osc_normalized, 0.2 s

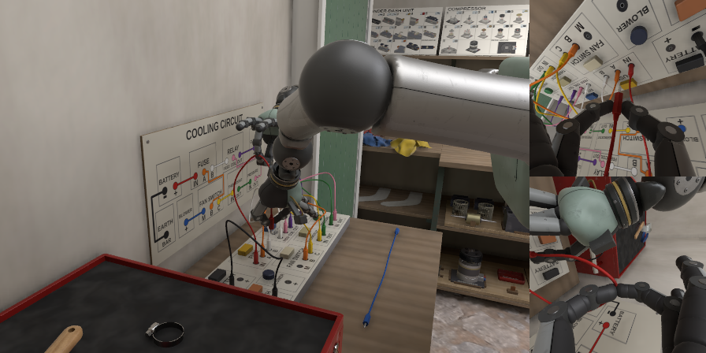R 615 -26 312, 11 90 -41, 6 41 91, 0, tips 0 -10 128, 23 78 145, 0 5 131, -23 78 145. L 580 -24 163, 30 -46 -83, 75 65 -9, 5, tips 0 12 144, 23 -101 130, 0 -11 146, -23 -99 132. Base. Camera 337 843 544, 27 -92 -29, -96 -29 1

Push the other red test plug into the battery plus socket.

[0.112, 0.127, -0.106, 0.004, -0.001, -0.012, 1.00, 0.000, 0.000, 0.000, 0.000, 0.000, 0.000, 0.000, -0.007, 0.002, 0.000, 0.000, 0.000, 0.109, 0.124, -0.095, -0.002, -0.005, -0.193, 1.00, 0.000, -0.068, -0.047, 0.000, 0.025, 0.024, 0.000, 0.096, -0.081, 0.000, 0.036, 0.035, 0.000, 0.000, 0.000]
